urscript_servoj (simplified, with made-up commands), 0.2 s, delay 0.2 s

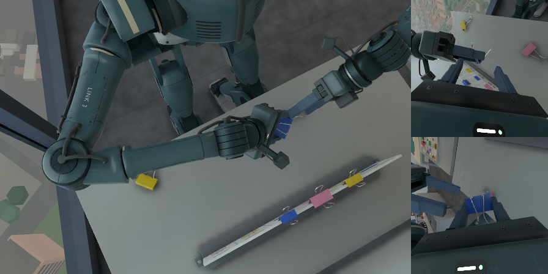R joints 93 45 -93 121 -73 46 36, 376 -1 186, -1 71 -71, 55 -59 -60, 50. L joints 104 53 -96 122 -60 49 -119, 374 45 230, 0 -71 -71, 1 71 -71, 71. Torso joints 332. Base. Camera 495 -271 1003, -21 12 -97, 47 88 1
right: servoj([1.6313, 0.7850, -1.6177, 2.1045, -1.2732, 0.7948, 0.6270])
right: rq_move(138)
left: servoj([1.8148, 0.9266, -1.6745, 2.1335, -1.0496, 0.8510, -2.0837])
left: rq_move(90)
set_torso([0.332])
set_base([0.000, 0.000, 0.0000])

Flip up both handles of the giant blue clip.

right: servoj([1.7144, 0.7766, -1.7116, 2.0990, -1.2105, 0.7442, 1.5606])
right: rq_move(161)
left: servoj([1.8150, 0.9275, -1.6730, 2.1333, -1.0492, 0.8522, -2.0840])
left: rq_move(65)
